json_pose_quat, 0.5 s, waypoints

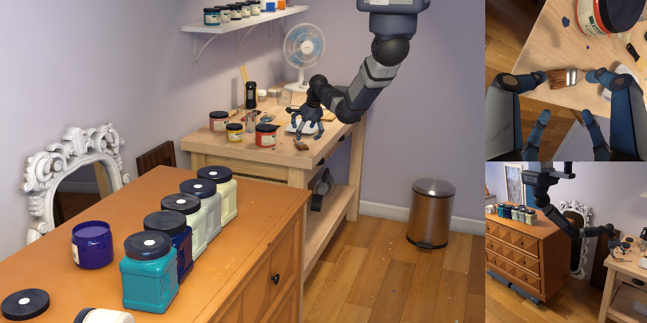R 448 403 86, 32 29 -90, 94 -20 27, 86, tips 0 -51 146, 51 0 146, 0 51 146, -51 0 146. Base. Camera -1639 -317 775, 84 41 -35, 44 -90 0
{"arm": {"position": [0.448, 0.403, 0.086], "rotation": [0.006, -0.743, -0.632, -0.222], "gripper": 0.086, "thumb": [0.000, -0.051, 0.146], "index": [0.051, 0.000, 0.146], "middle": [0.000, 0.051, 0.146], "ring": [-0.051, 0.000, 0.146]}, "base": [0.000, 0.000, 0.000]}

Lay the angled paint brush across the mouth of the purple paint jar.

{"arm": {"position": [0.467, 0.423, 0.086], "rotation": [0.089, -0.870, -0.396, -0.281], "gripper": 0.087, "thumb": [0.000, -0.052, 0.146]}}
